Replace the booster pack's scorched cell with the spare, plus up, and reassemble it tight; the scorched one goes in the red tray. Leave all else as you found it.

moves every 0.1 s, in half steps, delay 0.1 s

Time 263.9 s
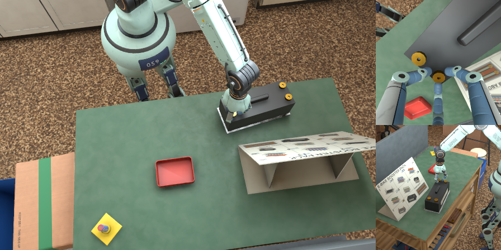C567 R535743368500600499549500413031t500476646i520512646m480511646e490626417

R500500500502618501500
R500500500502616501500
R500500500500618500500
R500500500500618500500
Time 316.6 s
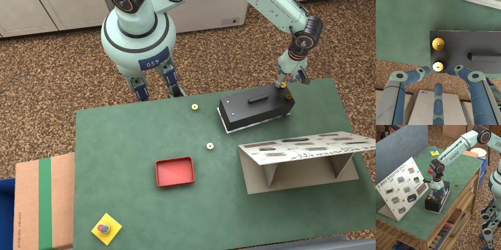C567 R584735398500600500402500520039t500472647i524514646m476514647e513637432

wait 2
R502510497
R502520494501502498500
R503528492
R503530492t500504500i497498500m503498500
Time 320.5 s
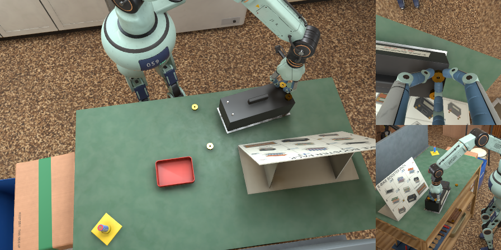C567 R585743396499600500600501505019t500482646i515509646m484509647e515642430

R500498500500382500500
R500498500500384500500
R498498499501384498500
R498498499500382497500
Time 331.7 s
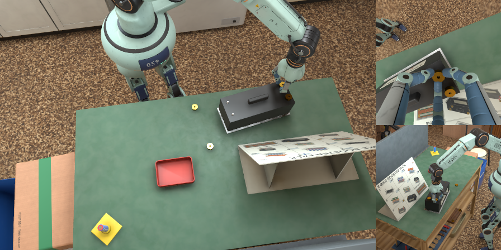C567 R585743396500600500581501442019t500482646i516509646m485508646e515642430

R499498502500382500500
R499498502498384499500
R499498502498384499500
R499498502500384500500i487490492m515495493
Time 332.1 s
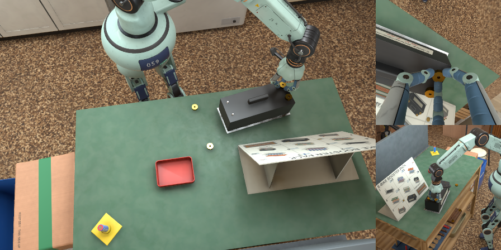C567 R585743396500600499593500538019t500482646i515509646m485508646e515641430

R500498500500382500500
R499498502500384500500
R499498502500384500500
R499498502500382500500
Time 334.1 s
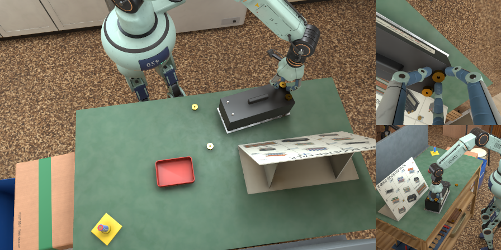C567 R585742396500600500598500520032t500476646i521512647m479512647e515641430

R500500500500616500500
R500500500500616500500
R500500500502616501500
R500500500502616501500
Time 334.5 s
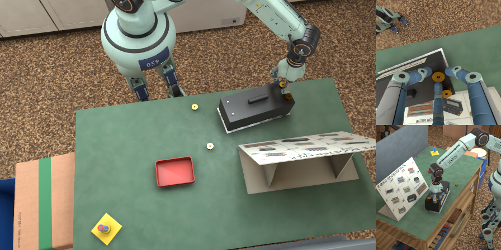C567 R585742397499600500570501428032t500476646i521512647m479512647e515642430

R500500500500618500500
R500500500500616500500
R500500500500618500500
R500500500500618500500
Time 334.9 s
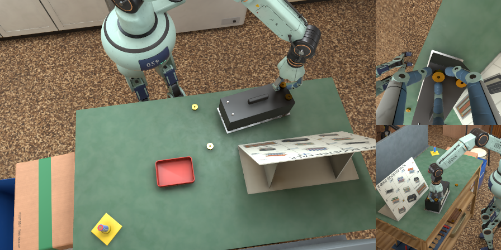C567 R585742396499600500487500401032t500476646i521512647m479512647e515642430

R500500500500616500500
R498500499500616500500
R500500500500618500500
R500500500500618500500t500505500i495497500m505497500
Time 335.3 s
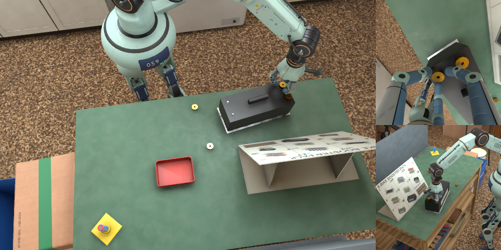C567 R585742396500600500421500438032t500476646i521512647m479512647e515641430

R500500500500618500500
R500500500500608500500t500505500i495497500m505497500
R500500500500568500500t500505500i495497499m505497499
Rt500500499i497498500m505497500
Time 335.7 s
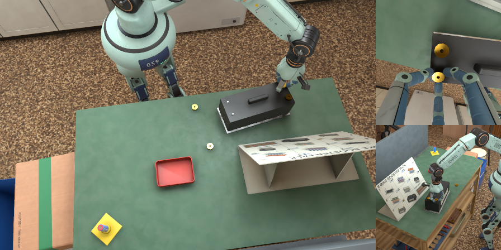C567 R585742396501600500401501516023t500480647i517510647m483510647e515641430

R500500500500504500500t500503499i495498498m504497498
Rt500507497i490495495m509494495
Rt500511496i487493493m512492493
R500500500500490500500t500508496i489495494m510494494
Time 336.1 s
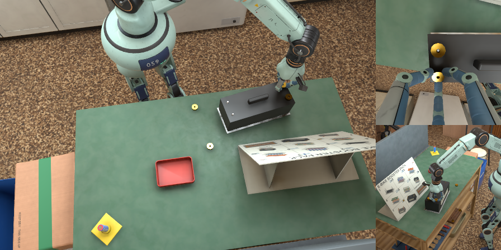C567 R585742396500600500402500520020t500481647i515508647m485509647e515641430

R500498500500450500500
R500498500500406500500
R500498500500386500500t500508497
R499498502500384500500t500509496i489494494m513493493
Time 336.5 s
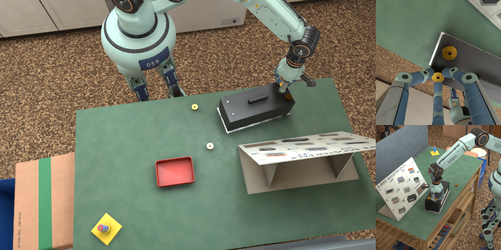C567 R585742396500600500408500462020t500481646i515509646m484509647e515641430

R499498502500382500500t500510496i487493493m514493493
R499498502500382500500
R499498502500384500500
R499498502500384500500m514492493
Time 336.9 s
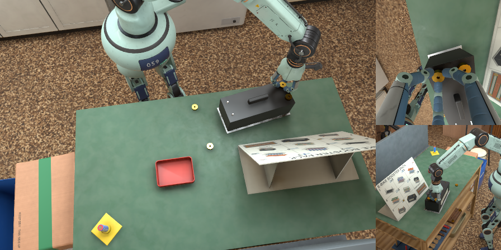C567 R585742396499600500472500404020t500482646i515509646m484509646e515642430

R497498500501382498500i486492493
R497498500501382498500
R498498499498384499500
R500498500498382499500
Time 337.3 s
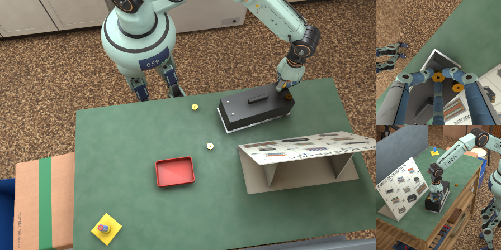C567 R585742396500600500558500418020t500482646i515509647m485509647e515641430

R500498500500382500500
R498498499500384500500
R498498499500384500500
R498498499498382499500
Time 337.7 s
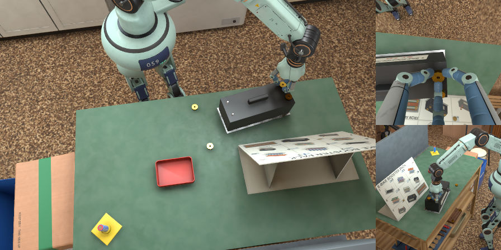C567 R585742397500600500598500483020t500482646i515509647m484509647e515641430

R500498500498382499500
R500498500500382500500
R500498500500384500500
R500498500498382499500
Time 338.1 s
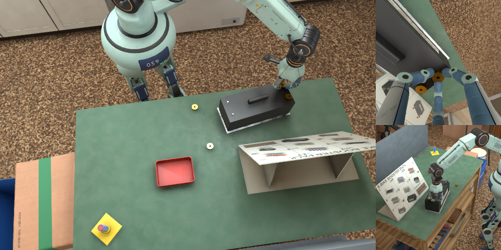C567 R585742397500600500575500567020t500482646i515509647m484509647e515641430

R500498500498384499500
R500498500498384499500
R501498498500380500500
R500498500500382500500t500508497i490495495m511494495
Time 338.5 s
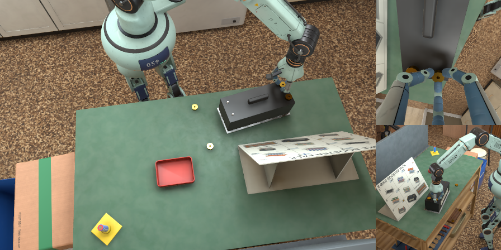C567 R585742396500600500495500600020t500482646i515508647m484509647e515641430

R500498500498382499500t500503499i496498498m504498498
R500498500498400499500t500499500i501500500m499500500
R500498500500482500500t500497500i503501500m497502500
R500500500500570500500t500495500i504502500m496503500
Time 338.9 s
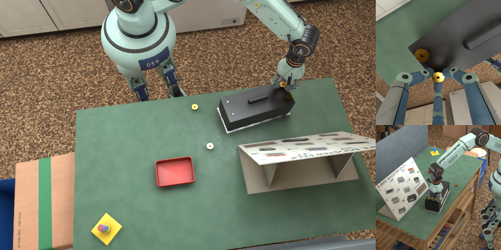C567 R585742396500600500429500570023t500480647i516509647m483509647e515641430

R500500500500610500500
R502500501502618501500t500498500
R500500500502618501500i502502500
R500500500500618500500i502501500
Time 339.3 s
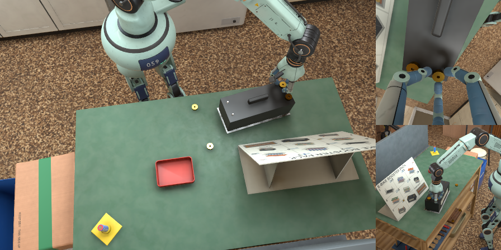C567 R585742396500600500502500600031t500476647i519511647m479512647e515641430

R500500500500618500500
R500500500502616501500
R500500500502616501500
R500500500500618500500
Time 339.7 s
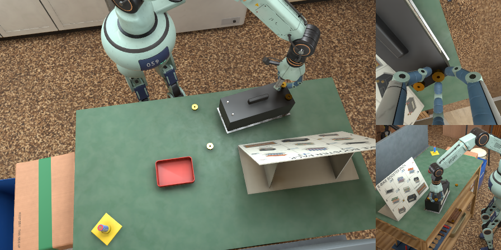C567 R585742396500600500579500561032t500476647i521512647m479512647e515641430

R499500502500618500500
R500500500502618501500
R500500500502616501500
R500502500500616500500t500505500i495497500m506497500
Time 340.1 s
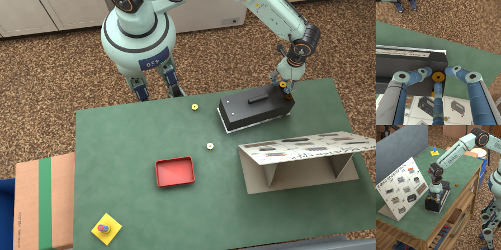C567 R585742396500600500597500476032t500476647i521512647m479512647e515641430

R500500500500616500500
R500500500500608500500t500505500i495497500
R498500499500568500500t500505500i494497499m506497499
R500500500500524500500t500501500i498499499m502498499
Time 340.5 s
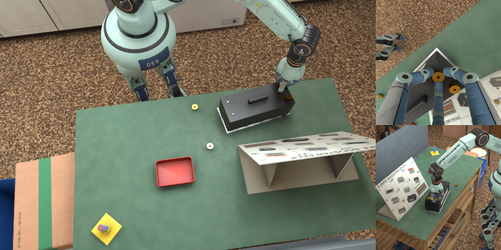C567 R585742396500600500549500413023t500481647i517509647m484510648e515641430

R500500500t500504498i492497496m507495496
Rt500508495i487494493m512491493
R500500500500490500500t500511494i484492491m515490491
R500498500500450500500i484493492m514490492
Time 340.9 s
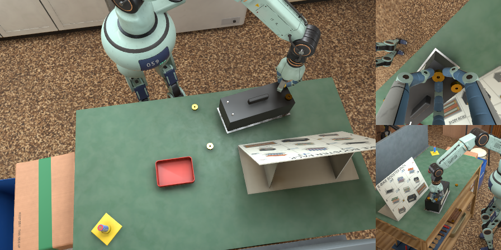C567 R585742396500600500547500412020t500482646i516508646m485509647e515641430

R499498502500406500500i485493493
R497498500500386500500
R498498499500384500500t500510496
R498498499500384500500
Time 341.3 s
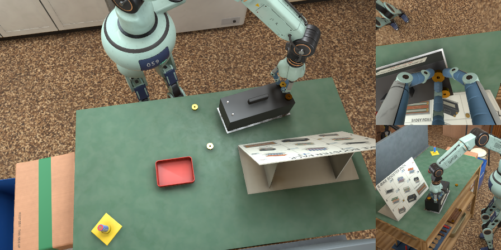C567 R585742397500600500592500462020t500482646i515509647m485509647e515641430

R498498499500384500500
R498498499500384500500
R500498500500382500500
R500498500498382499500i487491493m515492492
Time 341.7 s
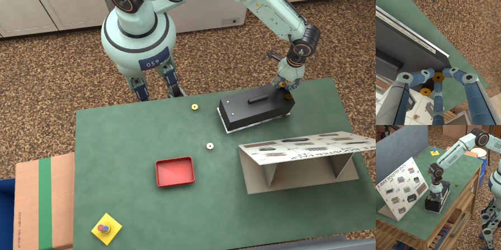C567 R585742397500600500588500548020t500482646i515509647m484509647e515641430

R500498500498384499500
R500498500500382500500
R500498500500382500500
R500496500498382499500
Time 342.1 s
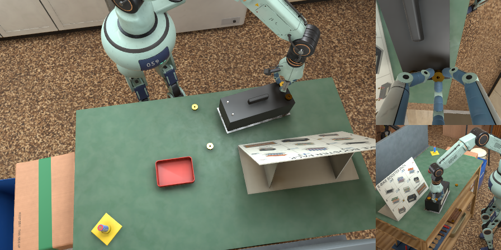C567 R585742397500600500507500600020t500482646i516508647m485509647e515641430

R500494500498382499500
R500494500500382500500
R500496500500390500500
R500498500500434500500
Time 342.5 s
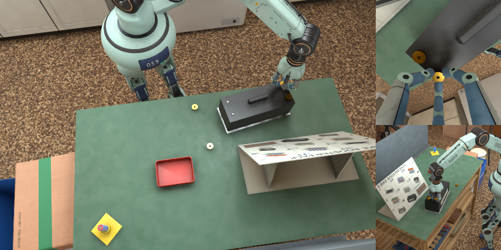C567 R585741397500600500434500575020t500482646i516508647m485509647e515640430

R500500500500478500500
R500500500500496500500
hold
R498498499500502500500
R498486499500512500500
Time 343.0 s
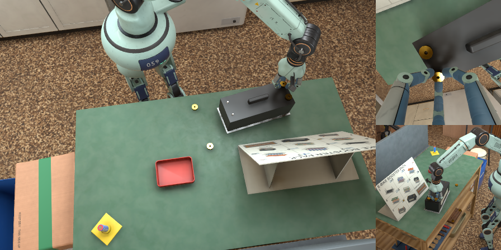C567 R585741396500600500421500561020t500482646i516508647m485509647e515640430

R496474499500524500500
R478470493500542500500
R451474486500560500500i486493493m514491492
R419484475500578500500
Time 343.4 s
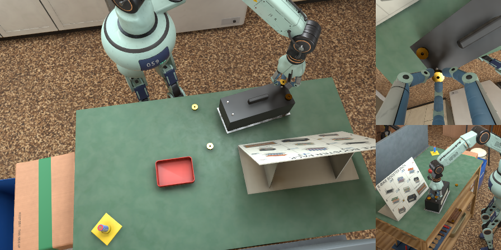C567 R581736395500600500438501579020t500482646i516508647m485509647e510634430

R391494466502592501500
R376498463502600501500
R371498462502604501500
R373500463500604503500
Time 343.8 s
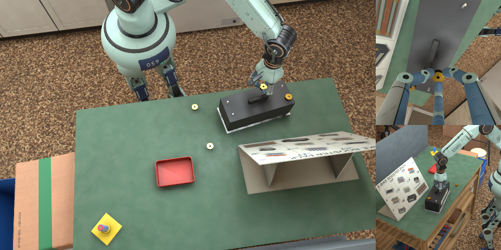C567 R557734388501600500505500600020t500482646i516508647m485509647e495622428

R374500461500604503500
R373500460500606503500
R370500461500608503500
R379510465500606503500
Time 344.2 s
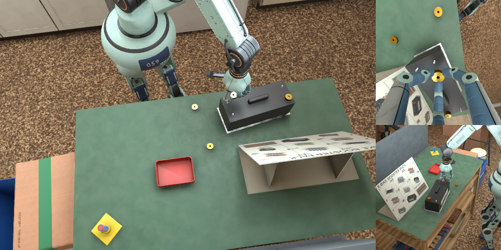C567 R532735381501600500569500572020t500482646i516508647m485509647e484616427

R391524466502608501500
R417554474502612501500
R448584483500610503500
R476604492500602503500
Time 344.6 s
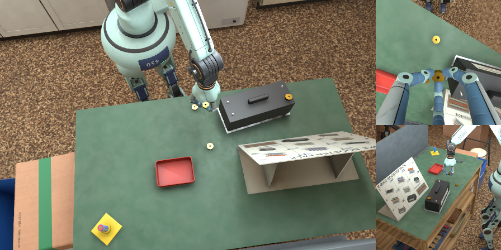C567 R508741375501600501600499496020t500482646i516508647m485509647e475614422

R492610497499592502500
R500588500499570502500
R502558501499544502500
R499536502498520499500
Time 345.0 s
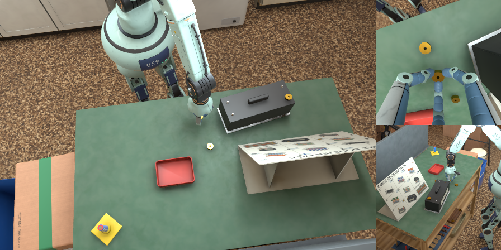C567 R505763373499600501576501435020t500482646i516508647m485509647e481626410

R499524502
R500512500500500500500
hold
hold
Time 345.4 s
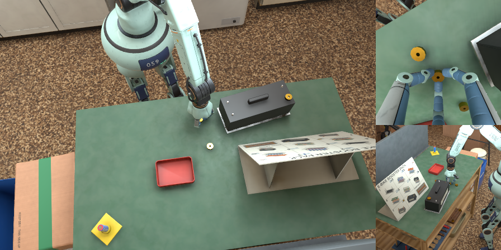C567 R505769373499600500569501428020t500482646i516508647m485509647e483630407

R500500500t500508496i489495495m511493494
Rt500503499i496498499m504498499
Rt500499500i501500500m499500500
Rt500497500i503501500m497502500
Rt500495500i504502500m496502500
Rt500490500i508505499m491505499
Rt500493500i506504500m493504500
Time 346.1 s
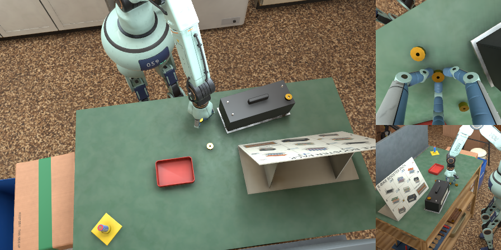C567 R505769373500600500570501428026t500479646i518510647m482510647e483629407

Rt500496500m496502500
hold
hold
R500498500
R500484500
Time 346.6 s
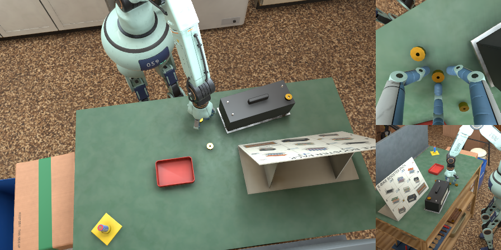C567 R505769373499600500570501428039t500472647i524513647m476514647e483629407

R500466500500504500500
R500440500500524500500
R502414501500548500500
R507390500500570500500
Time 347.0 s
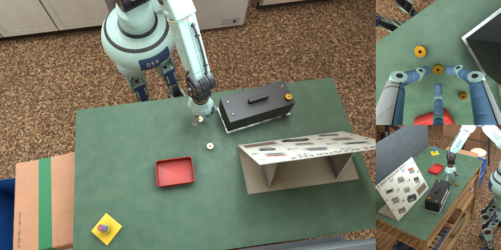C567 R505758373500600500560500420039t500472647i524513647m476514647e481624411

R519382502500586500500
R548402509503594500500
R580436512503596500500
R611468515502594501500
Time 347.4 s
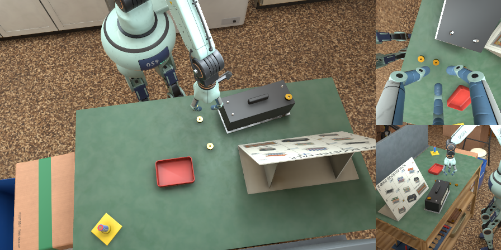C567 R513736375500600500498500400039t500472647i524513647m476514647e475613423

R628492518502588501500
R636500521501588498500
R633500522501588498500
R634500520501590498500
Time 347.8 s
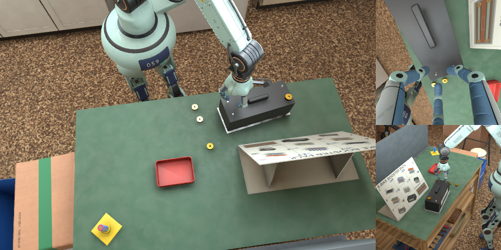C567 R544733379499600500429500429039t500472647i524513647m476514647e491621425

R636502521500590500500
R634502520498588499500
R632502521500586497500
R616502519500576497500
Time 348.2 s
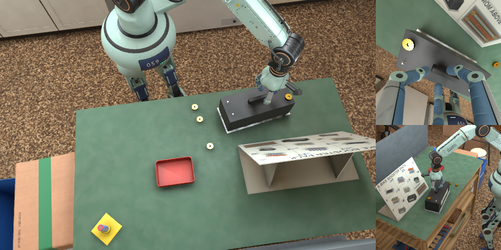C567 R570733383499600500402499481039t500472647i524513647m476514647e503631425

R594504515501564498500
R561508508500546497500
R530514503498528499500
R512510501500514500500
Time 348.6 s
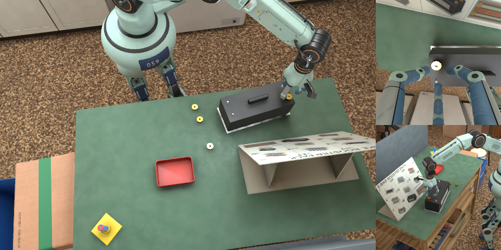C567 R588735385500600500403500525039t500472647i524513647m476514647e516647425

hold
hold
hold
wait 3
R500510497
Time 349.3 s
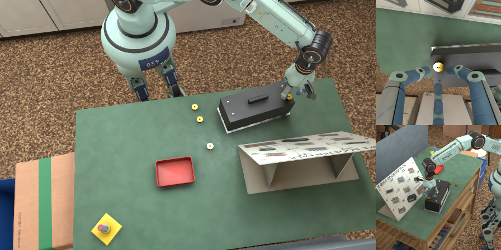C567 R589735385500600500404500527039t500472647i524513647m476514647e516647425

R500520493500500497500t500504500i497499500m503498500
R502526491t500504499i495498498m505497498
R500528493t500503500i497499500m503499500
R501526496t500504499i495497498m506497498
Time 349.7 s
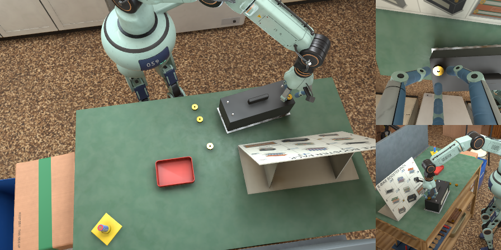C567 R589739384501600500404501527035t500475646i522513647m478512647e517649424

R501520498t500499500i501500500m499500500
R500512500t500500501i501500500
Rt500499501i502501501
Rm499501501
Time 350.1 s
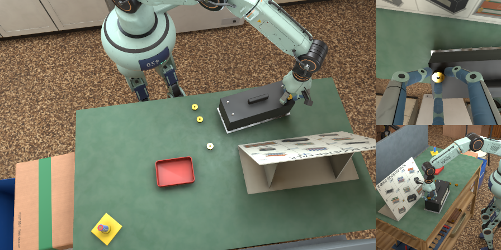C567 R589743384501600500404501527031t500476646i520511646m480511646e517651423

Rt500506500i497498501m503499501
hold
Rt500506500i496498500m505498500
Rt500501500i495497500m505497500
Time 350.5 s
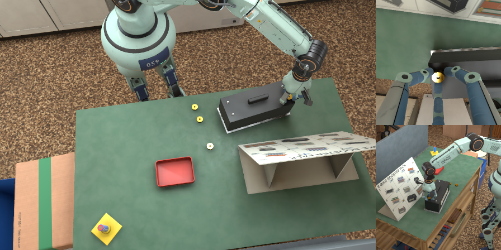C567 R589743384501600500404501527026t500480647i519510647m481511647e517651424

Ri495497500m505497500
Ri495497500m501499500
Rt500505498i496498498m504498498
Rt500510496i492496495m509495495
Rt500513495i489494493m514493493
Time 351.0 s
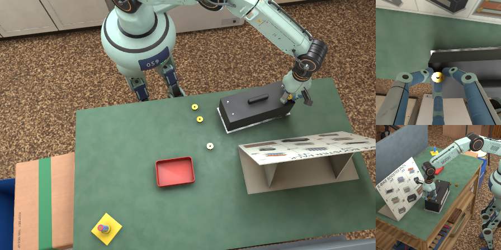C567 R589743384501600500404501527021t500481647i516509647m484509647e517651424

Rt500510496i491495495m511494494
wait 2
R500500500500450500500i490494495
R500498500500400500500
R500498500498382499500t500510496i489493494m512493494
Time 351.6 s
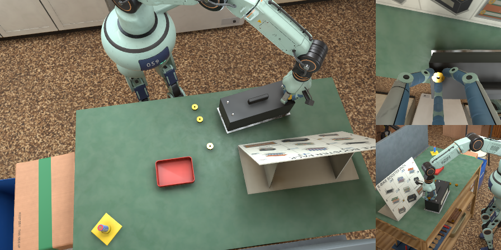C567 R589743384501600500401501512020t500482647i515509646m484509647e517651423

R500500500498382499500t500511495i488492493m513493493
R500498500500382500500t500512495i487491493m515492493
R500498500500384500500
R500498500498384499500
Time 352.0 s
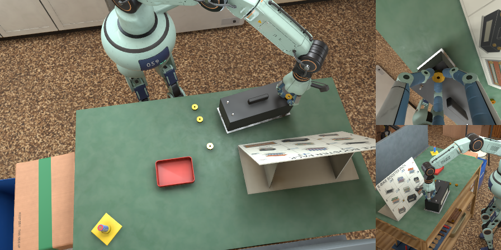C567 R589743384500600501429501430020t500482647i515509646m484509647e518652423

R500498500498384499500t500511495m515492492
R500500500500382500500
R500500500500384500500
R500498500500382500500
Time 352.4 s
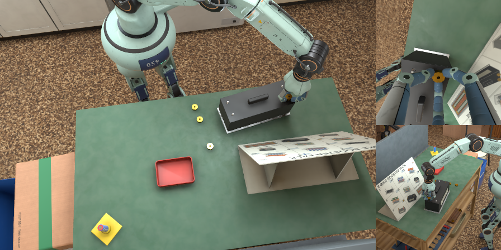C567 R589743384500600501510501400020t500483647i515509647m485509647e518652423

R499498502500382500500
R499500502500382500500
R499500502500384500500
R499498502500382500500
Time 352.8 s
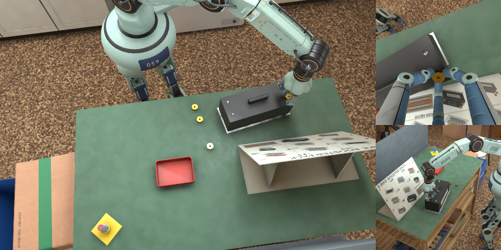C567 R589743383499600500590501456020t500483647i515509647m485509647e518652423

R499498502500382500500
R499500502500384500500
R499498502500384500500
R499498502500382500500
